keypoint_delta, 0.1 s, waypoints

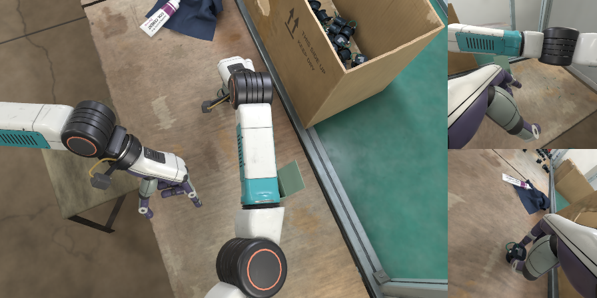R 4 878 425, 0 100 -1, -26 1 97, 8, tips 15 25 121, 15 64 123, 7 32 75, -8 28 69, -16 30 59. L -102 762 122, 8 80 -60, -97 -6 -22, 50, tips 15 0 122, 16 -94 121, 6 -36 86, -9 -31 78, -18 -32 70. Camera 914, -1 95 30, 100 1 0

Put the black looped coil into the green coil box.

R510456470500501508501501492t501510497i501491498m500499496r500499497l500500499 L500500500504501501496500499t500500500i500500500m500501499r500501499l501500500
